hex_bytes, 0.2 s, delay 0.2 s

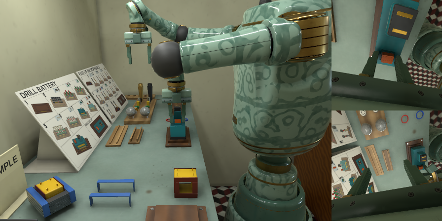R -116 87 1056, 0 100 0, 100 0 -4, 73. L 36 304 891, 1 100 0, 100 -1 -4, 37. Base. Camera 1198, -1 29 96, 100 3 0

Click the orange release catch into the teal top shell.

8008008008008008005627FC80B7FA80C8187FFFFF800800800
